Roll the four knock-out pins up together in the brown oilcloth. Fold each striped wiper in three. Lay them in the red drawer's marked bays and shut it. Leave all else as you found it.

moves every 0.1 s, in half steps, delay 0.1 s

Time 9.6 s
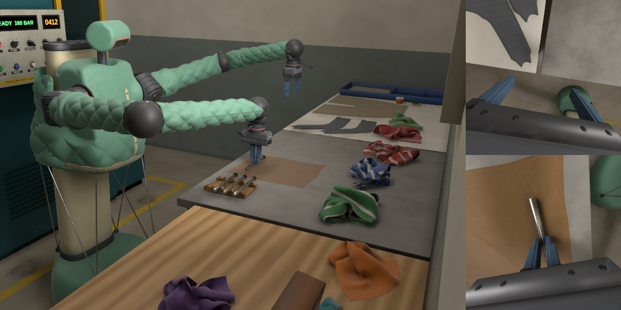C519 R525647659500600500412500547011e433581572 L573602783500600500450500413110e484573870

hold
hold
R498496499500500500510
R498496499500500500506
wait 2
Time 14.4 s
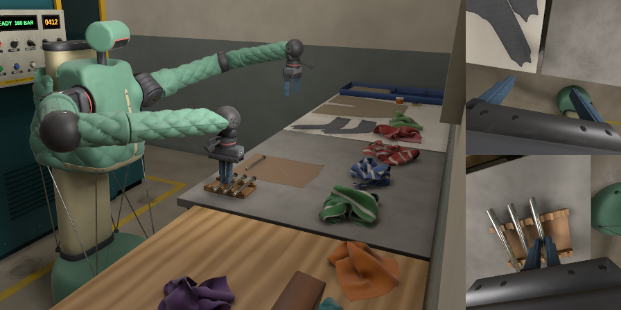C519 R497642597499600500411500545011e384582539 L573602783500600500450500413110e484573870

R502448508499518498500
R505456515499526498500
R508472519500532500500
R510484520502536499500e527490513
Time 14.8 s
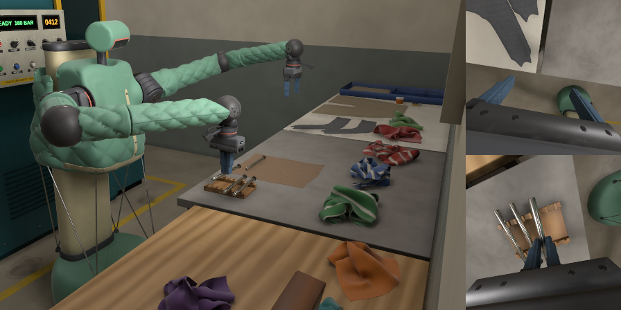C519 R498633600500600499420500560011e386578540 L573602784500600500450500413110e484573870

R511492522502536499500
R509494522500536500500
R509496522500536500500
R511496522500538500500
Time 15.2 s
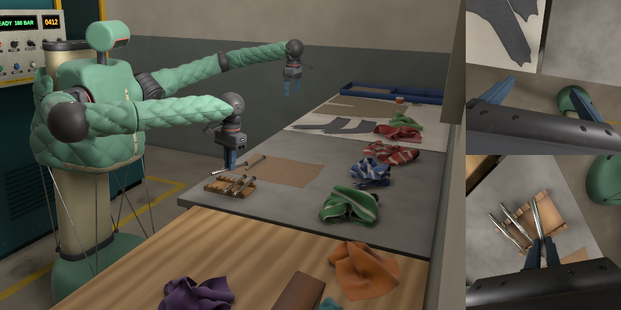C519 R500632604500600500438500579011e390576542 L573602783500600500450500413110e484573870

R511496522500538500500
R511496522500536500500
R511496524499536498500
R511496524499536498500
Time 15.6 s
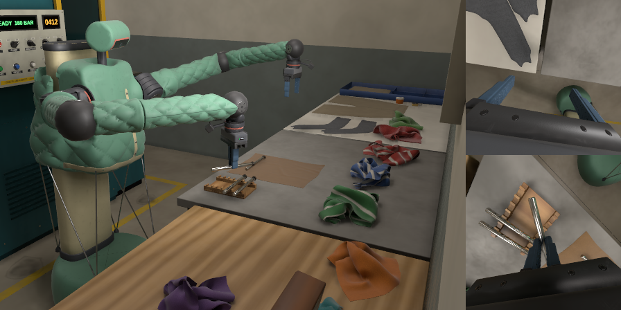C519 R503632609500600500461500592011e394575544 L573602783500600500450500413110e484573870

R510496524500538500500e530494516
R511494522500538500500e531490518
R511494522500536500500
R511494524500536500500
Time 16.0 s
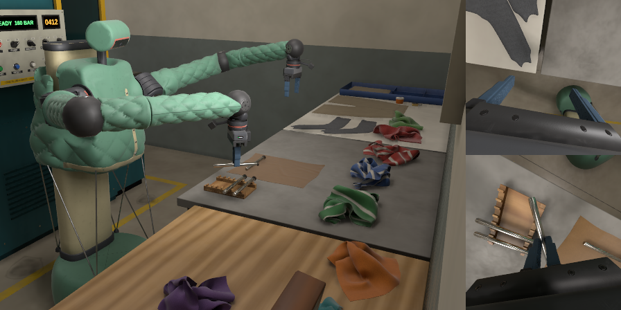C519 R506632614500600500487500599011e399573547 L573602783500600500450500413110e484573870

R511494522500536500500
R511494522499536498500
R509496522499538498500
R510496524502538499500
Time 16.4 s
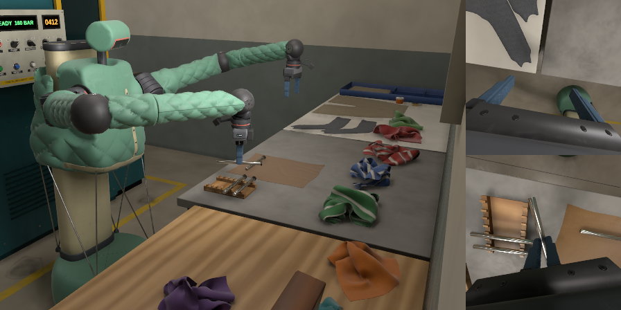C519 R509632618500600499510501600011e402572549 L573602783500600500450500413110e484573870

R511496524502536499500
R511496522500536500500
R511496522500536500500
R511496524500538500500e529494520
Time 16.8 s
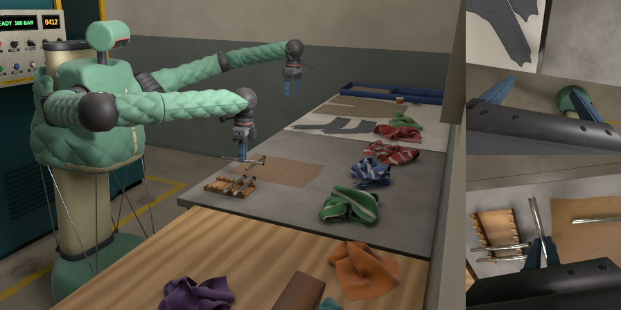C519 R511632623500600500536500593011e406571551 L573602783500600500450500413110e484573870

R511498524500536500500e530492522
R509498522500534500500
R504498511500522500500
R501496504
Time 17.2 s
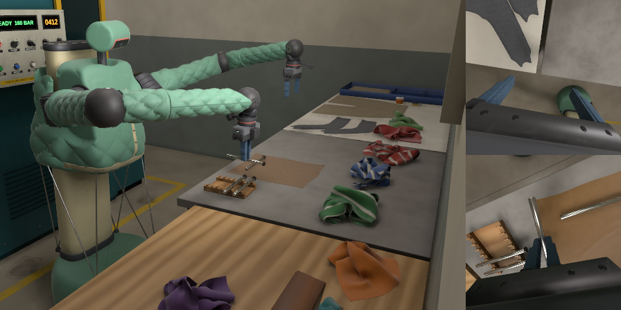C519 R514632628499600500559500581011e410569555 L573602784500600500450500413110e484573870

hold
hold
R503498510499514498500
R508500519499530498500
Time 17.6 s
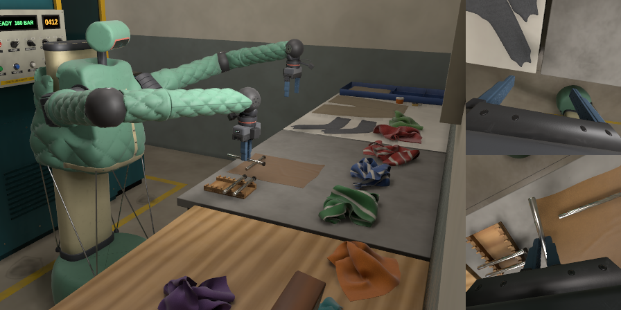C519 R515632628500600500562500578011e411569555 L573602783500600500450500413110e484573870

R512500526500536500500
R511500524500538500500
R509502522500536500500
R509502522500536500500
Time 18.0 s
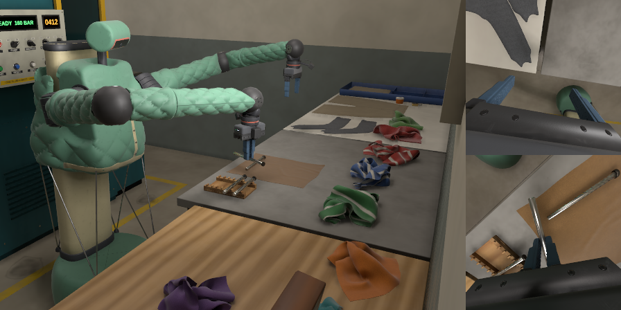C519 R517633633500600500579500562011e414568558 L573602784500600500450500413110e484573870

R511502522500536500500
R511500524500538500500
R511500524499536498500
R511500524499536498500
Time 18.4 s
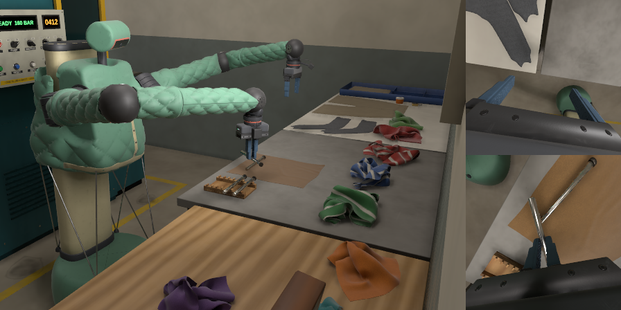C519 R520634638500600500593500536011e419567562 L573602783500600500450500413110e484573870

R511502522500538500500
R510502524502538499500e529498525
R509502522502536499500
R511500522500536500500
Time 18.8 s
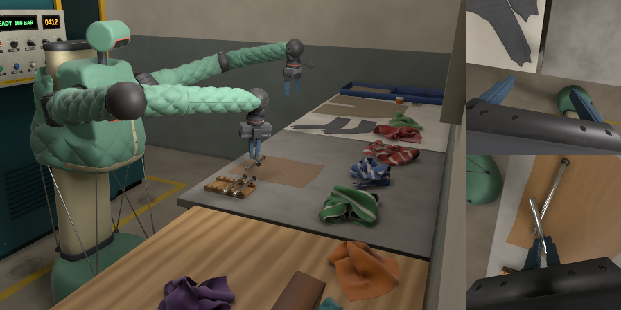C519 R523635643500600500599500513011e422566565 L573602783500600500450500413110e484573870

R511502522500536500500
R511502524500536500500
R510502524500536500500
R510500524499536498500
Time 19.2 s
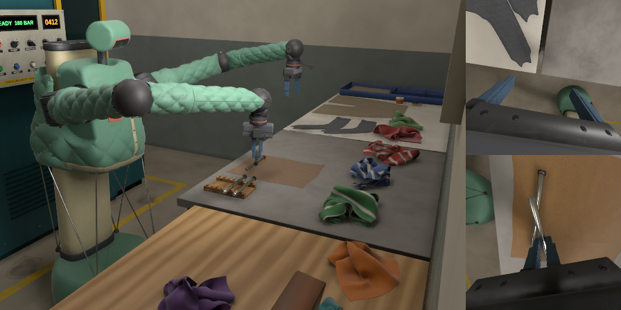C519 R526637648499600500599501484011e427564570 L573602783500600500450500413110e484573870

R511502522499536498500
R510504518500536500500
R507510517500532500500
R507516517500526500500
